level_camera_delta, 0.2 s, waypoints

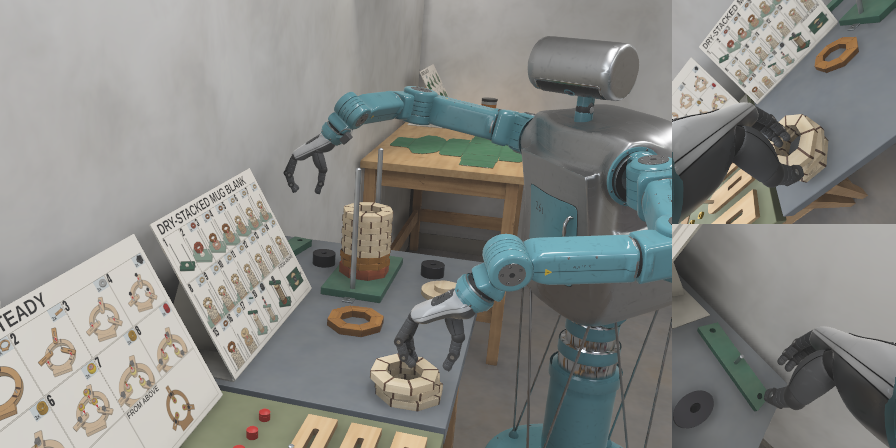R -55 480 1729, 0 100 0, -98 0 18, 41, tips 15 19 125, 21 75 125, 4 75 125. L 178 585 1071, 0 100 0, 96 0 -29, 42, tips 15 -18 124, 21 -75 125, 4 -75 125. Base. Camera 652, 1 31 95, 100 -4 0

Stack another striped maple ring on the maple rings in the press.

R500500500500500500499t500500500i500500500m500500500 L500515499500500500482t500489500i500511500m500511500 B500500500
